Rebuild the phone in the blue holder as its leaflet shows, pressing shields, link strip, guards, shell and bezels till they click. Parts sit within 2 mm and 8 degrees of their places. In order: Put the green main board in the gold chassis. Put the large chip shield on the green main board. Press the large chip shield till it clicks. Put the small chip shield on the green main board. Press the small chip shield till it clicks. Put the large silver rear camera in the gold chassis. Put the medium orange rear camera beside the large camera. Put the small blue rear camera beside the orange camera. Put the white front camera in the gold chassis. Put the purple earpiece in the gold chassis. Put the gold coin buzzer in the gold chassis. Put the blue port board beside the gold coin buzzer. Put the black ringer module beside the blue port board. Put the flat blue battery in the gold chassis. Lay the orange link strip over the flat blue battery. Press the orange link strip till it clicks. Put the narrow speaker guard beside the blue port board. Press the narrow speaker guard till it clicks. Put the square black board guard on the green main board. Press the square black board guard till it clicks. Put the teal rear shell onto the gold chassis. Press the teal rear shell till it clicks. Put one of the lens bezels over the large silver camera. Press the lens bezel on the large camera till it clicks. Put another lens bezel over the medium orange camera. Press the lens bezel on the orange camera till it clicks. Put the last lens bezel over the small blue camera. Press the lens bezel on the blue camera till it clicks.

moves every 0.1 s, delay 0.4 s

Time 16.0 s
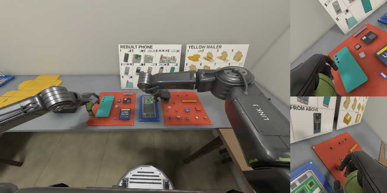C546 R534615346501600501588499548014t517527606i517567608m506544574r490540566l479539559e581548309 L438609329500600500498500400039t515494622i516422610m506456574r490460566l479461560e375564260

R555492479499467501500t500500499i500498499m500500499r500499500e568499431 L511503506501503500500t501490499i500504500
R556492480499466501500t500500499m500500498r500500498l500500499 L511503507t500497499i501506498m500500499r500500499l500500499
R555491481500467500500t501500500m500500499r500500499l501500500 L511503507500502500500t500502500i500502500m500500499r500499500l501500500
R546493484500472500500t500501500m500500499r500500499l501500499 L510503506500502500500t500499500m499500500
R535494487500478500500m500500499r500500498l500500498 L509503506501503500500m500500501
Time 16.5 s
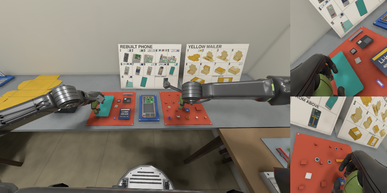C546 R563610336500600500543500590013t517527606i517565608m506543574r490540566l478539560e620542282 L443611333500600501494501400017t517477607i517431608m506456574r490460566l479461560e377568266

R520496493501487500500t500501500i500499500m500500498r500501498l500500498 L509503507t500497499i500502499
Rm500500501r500500501l500500501 L509504507500502500500t501490496i502511495m500500498r500500498l500500498
Rt500501501i500501501m500500502 L510503507500502500500t501499500i500499500m500499500r500501500l499500500
L510503507500502500500i499497502m500500501
L510503507501503500500t500504502i499494503m500500501r500500501l500500501
